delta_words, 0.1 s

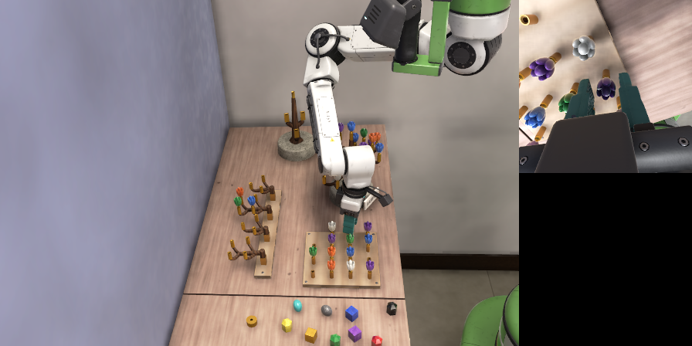R 148 1083 1170, -9 100 4, 36 0 93, 32. Base. Camera 1149, -6 60 80, 100 10 0

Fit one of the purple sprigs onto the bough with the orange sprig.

R down 3 away 1 B500500500
